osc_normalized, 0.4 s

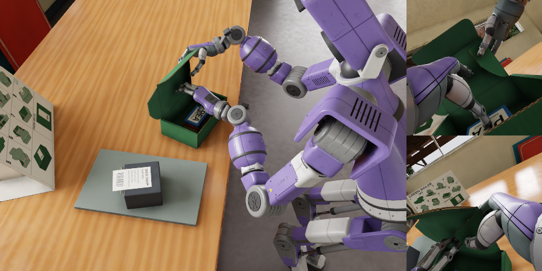R 653 -76 918, 1 87 -50, 100 -1 0, 30, tips 15 21 124, 21 62 124, 4 69 125, -12 63 122. L 597 -9 845, 73 -11 -67, -67 9 -74, 96, tips 17 7 123, 21 -105 125, 4 -106 125, -13 -107 122. Base. Camera 89 860 1737, 32 -61 -73, -88 -48 2

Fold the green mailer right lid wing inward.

[0.005, 0.004, 0.001, 0.000, 0.000, 0.000, 0.82, 0.004, 0.052, -0.010, 0.000, -0.045, -0.009, 0.000, -0.032, -0.007, 0.000, -0.019, 0.000, 0.000, 0.000, 0.000, 0.000, 0.000, 0.000, -1.00, 0.000, 0.000, 0.000, 0.000, 0.000, 0.000, 0.000, 0.000, 0.000, 0.000, 0.000, 0.000, 0.000, 0.000, 0.000]
